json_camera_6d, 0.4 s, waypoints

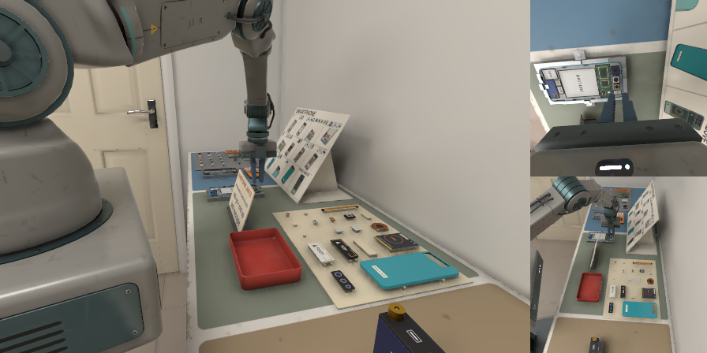R -25 7 895, -1 96 29, 96 -6 26, 12. Base. Camera 323, 1 -96 -29
{"arm": {"position": [-0.025, 0.007, 0.895], "rotation": [-0.266, -0.286, 0.920, 0.964, -0.065, 0.259], "gripper": 0.012}, "base": [0.000, 0.000, 0.000]}

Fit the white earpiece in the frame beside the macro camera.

{"arm": {"position": [0.022, 0.005, 0.827], "rotation": [-0.694, -0.217, 0.686, 0.720, -0.199, 0.665], "gripper": 0.023}, "base": [0.000, 0.000, 0.000]}
